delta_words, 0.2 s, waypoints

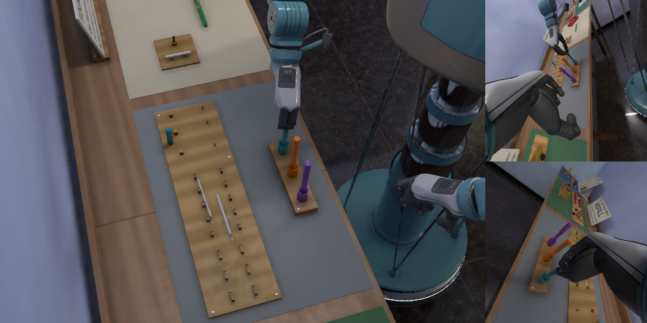R 99 973 788, 0 100 0, -8 0 -100, 1, tips 15 39 124, 21 57 125, 4 51 125. L 321 891 507, 0 100 0, 78 0 -62, 29, tips 16 -17 107, 16 -77 108, 6 -44 75. Base. Camera 1097, 0 82 57, 100 0 0

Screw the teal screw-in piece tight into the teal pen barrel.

R left 3 near 1 cw 51 tipleft 1 close 1t502509497i499492497m500499500 L down 1 open 1t500501500i500500500m500500499 B500500500
